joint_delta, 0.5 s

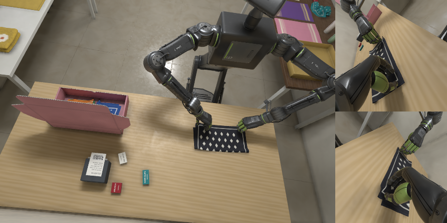R joints 90 50 -123 112 89 -24 -37, 404 -131 37, 20 -2 -98, 1 100 -2, 26, tips 15 27 125, 21 67 126, 4 68 126, -12 68 121, -28 70 110. L joints 95 50 -130 113 97 -18 -42, 397 137 33, 17 0 -98, -3 100 0, 26, tips 15 -26 125, 21 -67 126, 4 -68 125, -12 -68 121, -27 -70 109. Torso joints 435. Base. Camera 841 -415 1082, -43 6 -90, -7 99 10

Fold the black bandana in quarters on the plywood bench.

R483493489493472520515501t500500500i500500500m500500500r500501500l500500500 L456506527491483491471501t500501500i500500500m500500500r500500500l500500500 B500500500
